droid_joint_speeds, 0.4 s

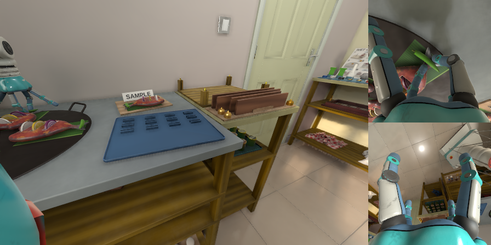R joints 66 98 -28 123 121 -110 -38, 301 -379 313, 0 0 -100, 0 100 0, 126, tips 0 -73 123, 72 0 123, 0 72 123, -72 0 123. L joints 1 98 -57 39 -35 65 -6, 133 853 24, 1 0 -100, 47 88 1, 17, tips 0 16 123, 96 0 109, 0 -15 123, -92 0 112. Torso joints 419. Base. Head 40 27. Camera 147 59 221, 68 57 -45, 64 -77 0

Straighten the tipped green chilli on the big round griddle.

[0.00, 0.00, 0.00, 0.00, 0.00, 0.00, 0.00, 0.00, 0.000, 0.000, 0.000, 0.000, 0.000, 0.000, 0.000, 0.000, 0.000, 0.000, 0.000, 0.000, -0.06, 0.05, 0.00, 0.10, 0.04, -0.08, 0.02, 0.92, 0.000, -0.010, 0.001, 0.000, 0.000, 0.000, 0.000, 0.014, 0.000, 0.000, 0.000, 0.000, 0.000, 0.000, 0.000, 0.000, 0.00, 0.00]
